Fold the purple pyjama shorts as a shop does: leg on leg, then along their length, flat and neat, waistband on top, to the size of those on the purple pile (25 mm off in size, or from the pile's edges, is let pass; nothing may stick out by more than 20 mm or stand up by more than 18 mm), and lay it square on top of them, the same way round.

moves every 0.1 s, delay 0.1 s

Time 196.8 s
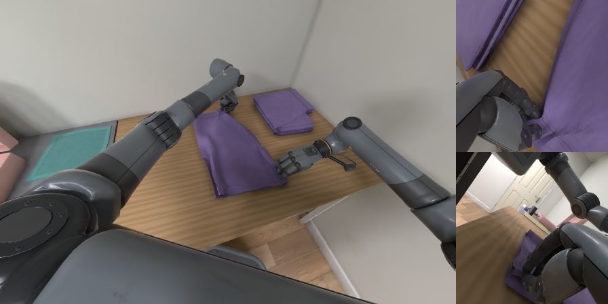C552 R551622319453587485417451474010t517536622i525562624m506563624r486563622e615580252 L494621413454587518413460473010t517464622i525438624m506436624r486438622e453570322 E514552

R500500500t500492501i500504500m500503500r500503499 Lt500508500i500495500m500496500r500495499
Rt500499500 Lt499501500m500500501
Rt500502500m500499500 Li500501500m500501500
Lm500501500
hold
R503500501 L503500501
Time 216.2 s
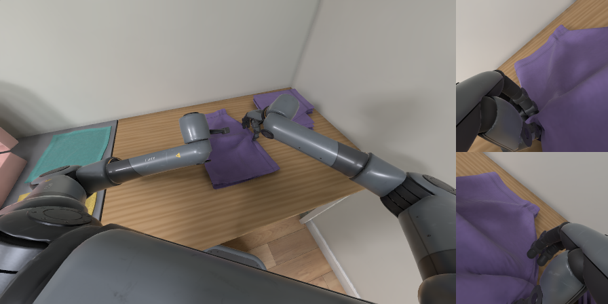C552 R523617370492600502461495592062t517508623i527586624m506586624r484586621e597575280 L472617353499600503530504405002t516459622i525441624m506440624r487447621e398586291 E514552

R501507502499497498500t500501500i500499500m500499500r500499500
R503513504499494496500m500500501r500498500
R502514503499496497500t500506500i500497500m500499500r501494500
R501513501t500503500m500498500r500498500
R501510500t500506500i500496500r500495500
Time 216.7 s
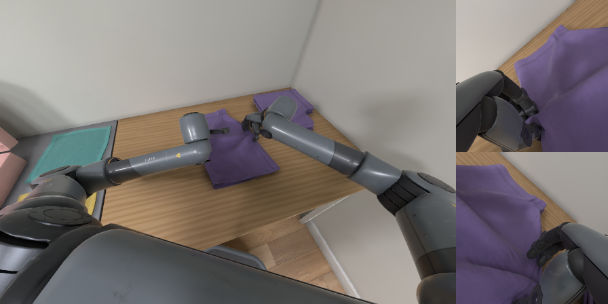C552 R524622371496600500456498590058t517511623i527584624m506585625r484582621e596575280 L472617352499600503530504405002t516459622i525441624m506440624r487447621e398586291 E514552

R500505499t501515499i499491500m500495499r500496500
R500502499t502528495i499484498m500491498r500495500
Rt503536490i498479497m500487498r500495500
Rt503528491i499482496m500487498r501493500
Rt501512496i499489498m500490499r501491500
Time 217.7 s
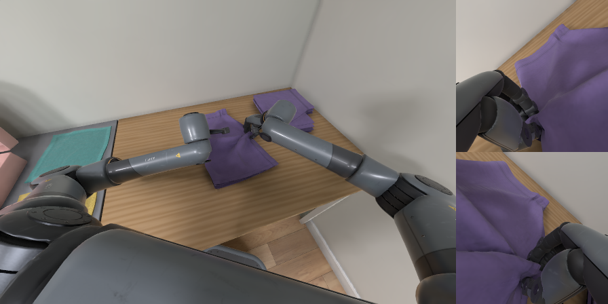C552 R524624371496600501456498590011t518537621i525563623m506567623r486564621e596577280 L472617353499600503530504405002t516459622i525441624m506440624r487447621e398586291 E514552

Rt499493502i500502501m500500501r500501500
R500500500501500501500t500497502m500501501r500499500
Rt501509498i500495499m500498500
Rt503524492i499487496m500493498
R500500500501500500500t504533484i498481493m500489496r500498500
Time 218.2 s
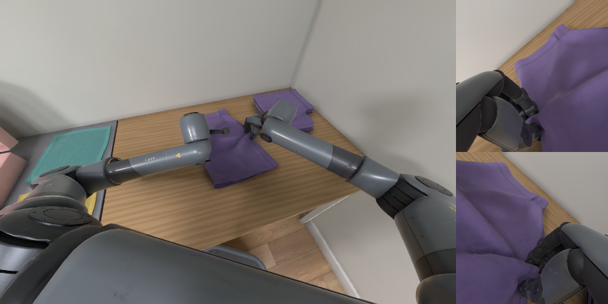C552 R524624371495600502456496590011t517536622i525562624m506566624r486562621e596577280 L472617353499600503530504405002t516459622i525441624m506440624r487447621e398586291 E514552

Rt504529485i499482493m500490496r500498500
R501501499m500491496r500498500
Rt504527485i498481492m500491496r500498500
Rt504528485m500490497r500498500
Ri498480492
hold
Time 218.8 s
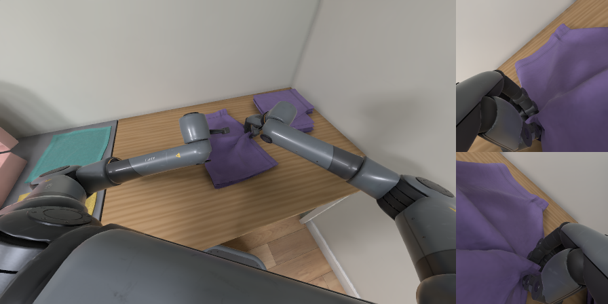C552 R524624371495600503456495590003t517542621i525561624m506563624r486559621e597577279 L472617353499600503530504405002t516459622i525441624m506440624r487447621e398586291 E514552

Rt505528485i498479492m500489496r500499500
Rt505529484
Rr500499500
Ri498478491m500489495r500498500
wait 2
R500497500
R500494500 L500499500
R501492500
R500490500t505530484 L500499500
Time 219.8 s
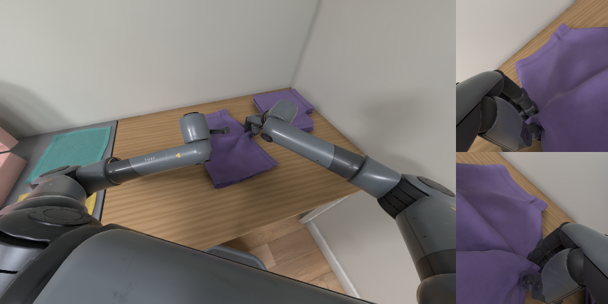C552 R524623371495600502456496590003t517542621i525561624m506562624r487556621e597577279 L472616353499600503530504405002t516459622i525441624m506440624r487447621e398586291 E514552

R500490500m500489496 L500499500
R500490500 L500499501
R500491500i498477490
R500491500t505531483m500489495r500499500 L500498500
R500491499 L500496500
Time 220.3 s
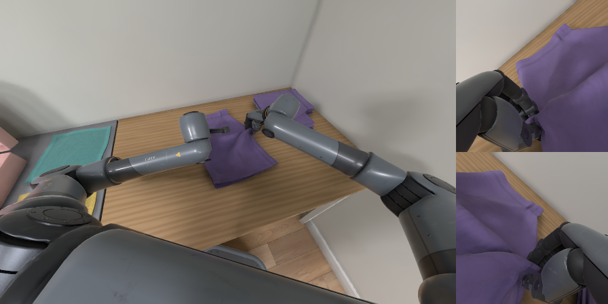C552 R524618371495600502456496590003t517542621i525561624m506561624r487556621e597575280 L472616353499600503530504405002t516459622i525441624m506440624r487447621e398586291 E514552

R501490499500502500500 L500493500
R501490499m500488495e502494501 L500491500
R501491499499502501500e502493502 L500491500
R501491499499502501500 L500491500
R501491499500503500500 L500492500
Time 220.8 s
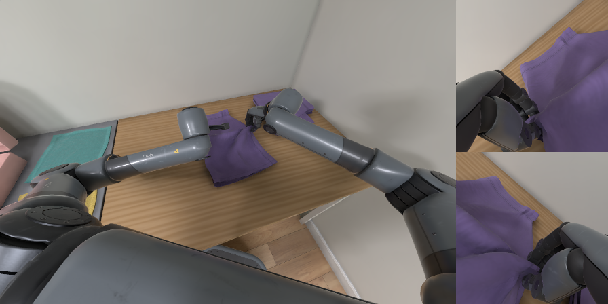C552 R525613370494600502459496591003t517542621i525561624m506561624r487555621e598572280 L472612353499600503530504405002t516459622i525441624m506440624r487447621e399585292 E514552

R500491499500503500500 L500492500
R500491499 L500492500
L500495500
hold
hold
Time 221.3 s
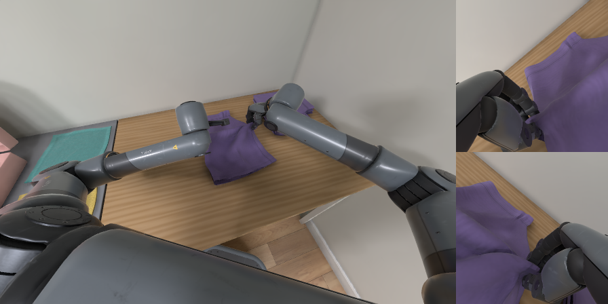C552 R525609370494600502462496592003t517542621i525561624m506561624r487555621e599571280 L472609353499600503530504405002t516459622i525441624m506440624r487447621e399585293 E514552

hold
R500492500 L500492499e499495503
R500484500 L500484499
R500481500500501500500 L500481499
R500481499 L500481500
R501481499 L500481500
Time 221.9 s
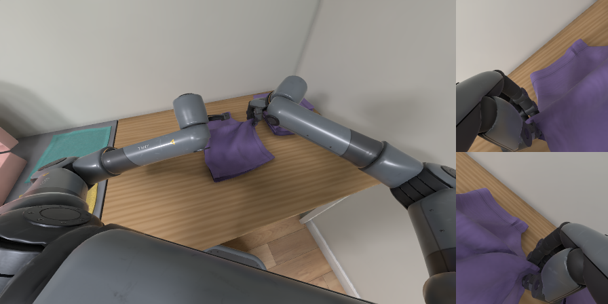C552 R525603370494600502462496593003t517542621i525561624m506561624r487555621e599569281 L472603353499600503530504405002t516459622i525441624m506440624r487447621e399583295 E514552

R501482500 L500482499
R500482500 L500482499
R500482500 L500481500
R500480500 L500480500
R500479500 L500480499e501493507
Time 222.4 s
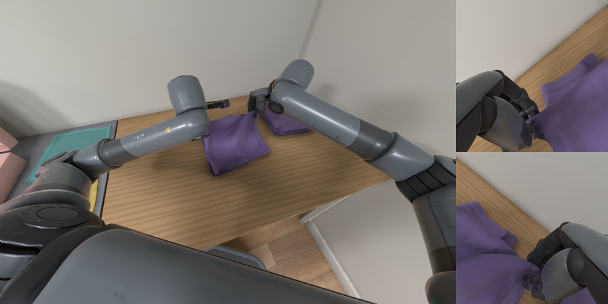C552 R525593370494600502462496593003t517542621i525561624m506561624r487555621e599565283 L472593353499600503530504405002t516459622i525441624m506441624r487447621e401581298 E514552

R500479499 L500479499e499484509
R500479499 L500479500e497481509
R500479500 L499479500e498482508
R500481500 L499481499e497483506
R500487500 L500488499e498487504
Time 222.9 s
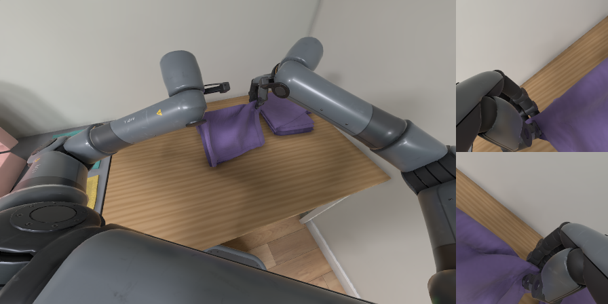C552 R525582370494600502462496593003t517542621i525561624m506561624r487555621e599560284 L472582353499600503530504405002t516459622i525441624m506441624r487447621e401574303 E514552

hold
L500499500
hold
hold
hold
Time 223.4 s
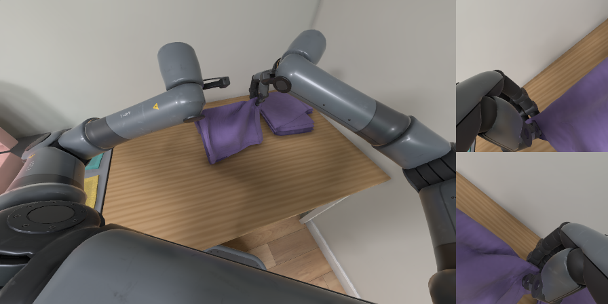C552 R525580370494600502462496593003t517542621i525561624m506561624r487555621e599558285 L472580353499600503530504405002t516459622i525441624m506441624r487447621e401570304 E514552

hold
hold
hold
hold
hold
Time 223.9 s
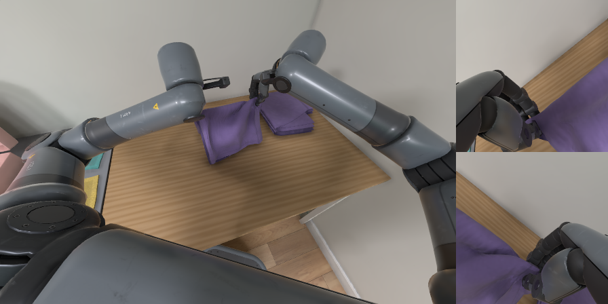C552 R525580370494600502462496593003t517542621i525561624m506561624r487555621e599558285 L472580353499600503530504405002t516459622i525441624m506441624r487447621e401570304 E514552

hold
hold
hold
hold
hold
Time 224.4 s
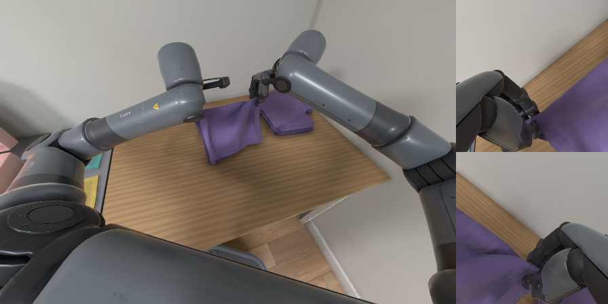C552 R525580370494600502462496593003t517542621i525561624m506561624r487555621e599558285 L472580353499600503530504405002t516459622i525441624m506441624r487447621e401570304 E514552

hold
hold
R501492499 L500492500e499494502
R501485499 L499485500500501499500e497488502
R501482499 L499482500e497484503
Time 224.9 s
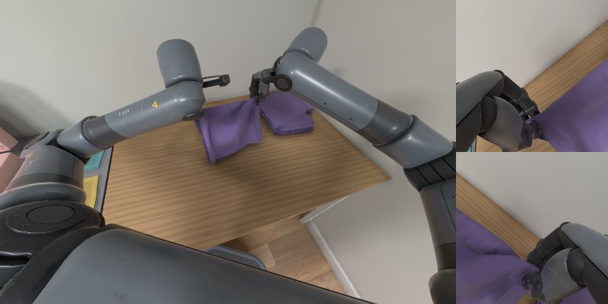C552 R525578370494600502462496593003t517542621i525561624m506561624r487555621e599558285 L472578353499600504530504405002t516459622i525441624m506441624r487447621e401569304 E514552

R500483499500501500500 L499482499e497484503
R500482500 L499482500e497483503
R500482500 L498483501500501500500e498483502
R500482498500502501500 L497482503500503501500e495481500
R500480497500504501500 L495480505500505501500e492477497
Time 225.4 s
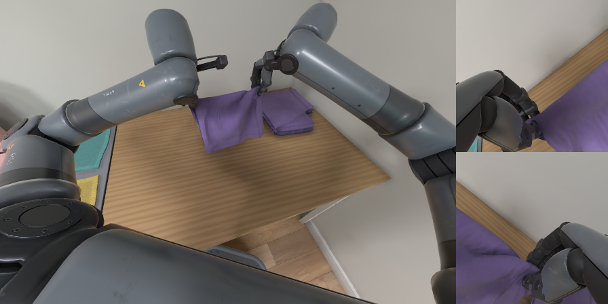C552 R525569370494600502463496593003t517542622i525561624m506561624r487555621e598553286 L471569354499600503528504404002t516459622i525441624m506441624r487447621e399561305 E514552

R500479497500505500500 L494479506500505500500e490476494
R499479497500506500500 L494479507500506500500e491475493
R498482496500507500500 L494481510500507500500e490476491
R497485495500507501500 L493484512501508500500e491479489
R497485495500508501500e498490502 L493485512501509501500e492486491
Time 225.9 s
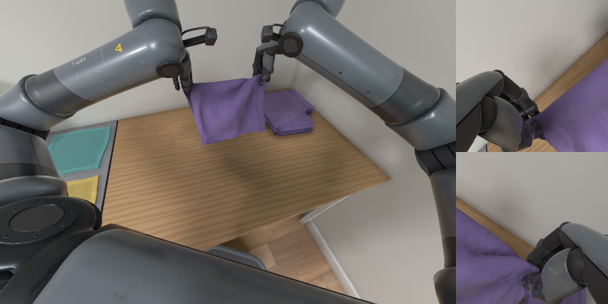C552 R524558368494600503474495596003t517542621i525561624m506561625r487555621e597548287 L468558358499600504516504401002t517459622i525441624m506441624r487447621e395547302 E514552

R497486496500508500500 L493486511500509501500
R498491497 L495491507i498523490
hold
R501499500 L500499501
Lt506466482m500512495
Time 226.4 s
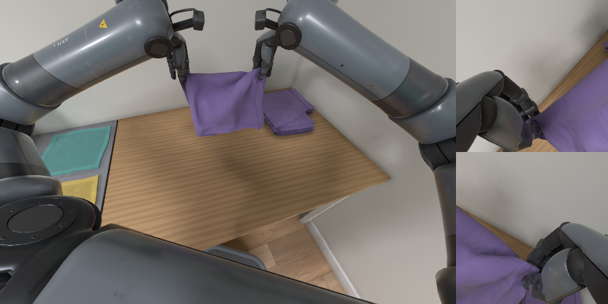C552 R523554367493600504482495598003t517542621i525561624m506561625r487555621e596545288 L466554362498600504507504400002t517459622i525441625m506441624r487447621e393543300 E514552

hold
hold
Lt505466481i498524489m500513494r500501500
hold
hold
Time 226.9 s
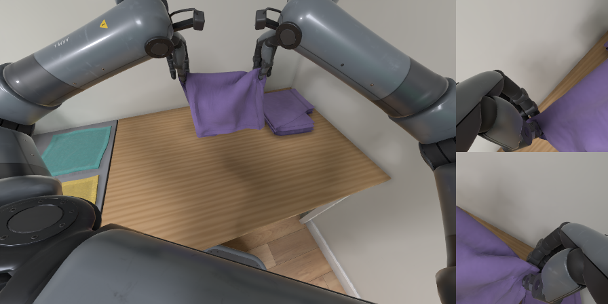C552 R523554367493600504482495598003t517542621i525561624m506561625r487555621e596545288 L466554363498600504507504400002t517459622i525441625m506441625r487448621e393544300 E514552

hold
hold
hold
hold
hold
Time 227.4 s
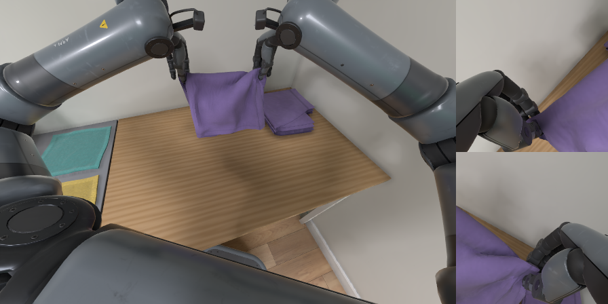C552 R523554367493600504482495598003t517542621i525561624m506561625r487555621e596545288 L466554363498600504507504400002t517459622i525441625m506441625r487448621e393544300 E514552

hold
hold
hold
hold
hold
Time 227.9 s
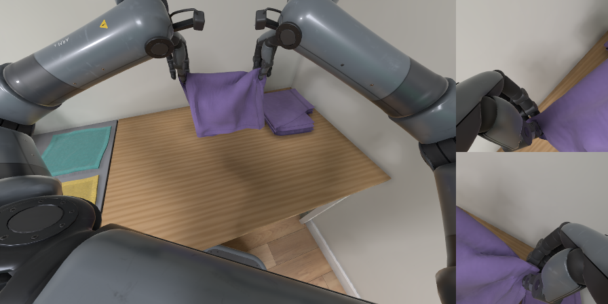C552 R523554367493600504482495598003t517542621i525561624m506561625r487555621e596545288 L466554363498600504507504400002t517459622i525441625m506441625r487448621e393544300 E514552

hold
hold
hold
hold
hold
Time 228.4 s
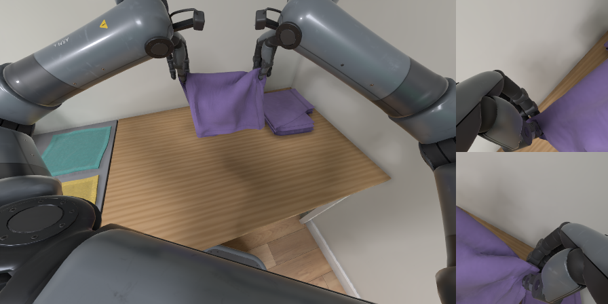C552 R523554367493600504482495598003t517542621i525561624m506561625r487555621e596545288 L466554363498600504507504400002t517459622i525441625m506441625r487448621e393544300 E514552

hold
hold
hold
hold
hold
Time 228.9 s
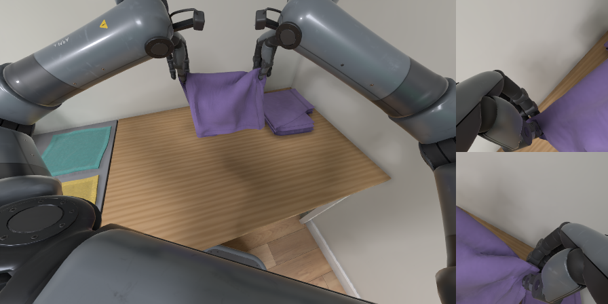C552 R523554367493600504482495598003t517542621i525561624m506561625r487555621e596545288 L466554363498600504507504400002t517459622i525441625m506441625r487448621e393544300 E514552

R499498498500503501500 L498499503500503500500
R498498497501506501500 L497498507501506500500
R496498496501507500500 L496498510501507500500
R495498495500507500500 L495497511500507501500
R495498495500508501500 L495497512500508501500
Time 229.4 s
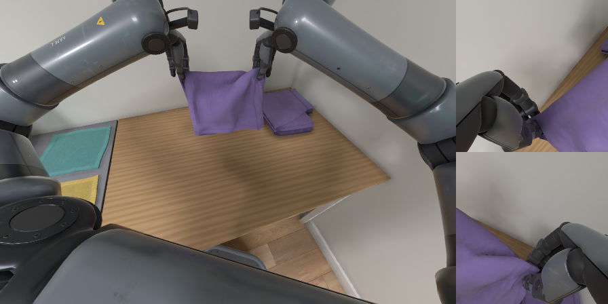C552 R522553366493600505490494599003t517542621i525561624m506561625r487555621e595544289 L465553366498600505499505400001t517459622i525441625m506441625r487448621e392544299 E514552

R495498495500509501500 L496498513500510500500
R494497495500510501500 L496498514500510500500
R493498494500510501500 L496497515501510500500
R492498494501510501500 L496497516501511501500
R492497494501511501500 L496497516500511501500
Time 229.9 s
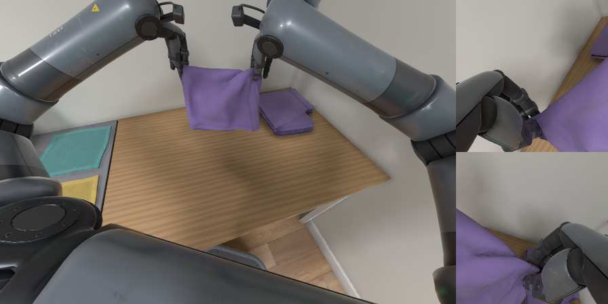C552 R519553363492599507508494599003t517542621i525561624m506561625r487555621e593543290 L462552374498600505481505402001t517459622i525441625m506441625r487448621e392545299 E514552

R491497494500512501500 L497497516500512500500
R490497494500512502500 L497496517501512500500
R489497494500512501500 L497497517501512501500
R488497494500512501500e487491506 L498497517501512501500
R488497494501512501500e487486505 L499497517501512500500
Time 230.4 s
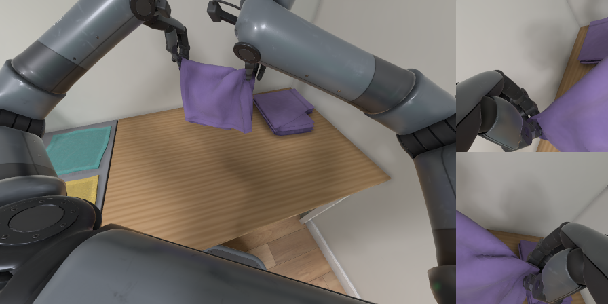C552 R513551360492599510530493595003t516542621i525561624m506561625r487555621e586541294 L461551383498600506459504409001t517459622i525441625m506441625r487448621e394546302 E514552

R487497494500512501500e489481503 L499496516501512500500
R487497495500512502500e489479502 L500497515500512501500
R487497495500512502500e486479502 L500497515500512501500
R487497495500511501500e486479501 L501497515501512501500
R486497496501511501500e484479501 L501497514501512501500
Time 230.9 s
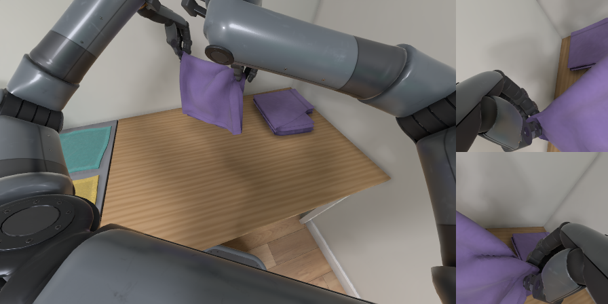C552 R506550358492599512551494586003t516542621i525561624m506561625r487555621e579532295 L461550392498600506439504421001t517458622i525441625m506441625r487448621e399547307 E514552

R486497497501511501500e484480500 L501497513500511500500
R487497497500510501500e481480500 L502497512500510500500
R488497497500510501500t506531483e483480498 L502497512501510501500
R488498497500509501500e484481497 L502497511501510501500
R488498498500508501500e483485498 L502497509501508500500
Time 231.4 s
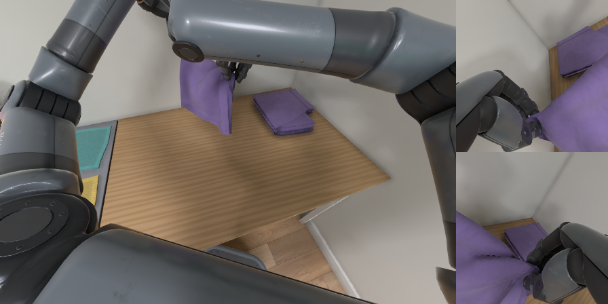C552 R499549356493599515567494574003t515542621i525561624m506562625r487555621e570521295 L462549400499600507424504435001t517458622i525441625m506441625r487448621e407546313 E514552

R489497498500508501500i498477490e485489498 L502497508500507500500
R491498498501507501500e486492499 L502498507500507501500
R492498499501506501500e488492498 L502499505501506501500
Re492495499 L501499503501504500500
R498499499500501500500
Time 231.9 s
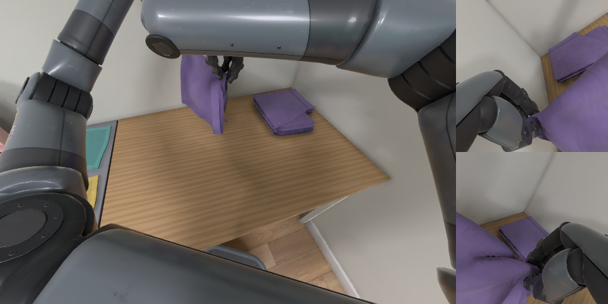C552 R494548356494598516576494564002t515542621i525561624m506562625r487555621e561514294 L462548404499600508416503445001t517458622i525441625m506441625r487448621e412544317 E514552

R500499499 L500499499500500500500
L501499499
hold
hold
hold
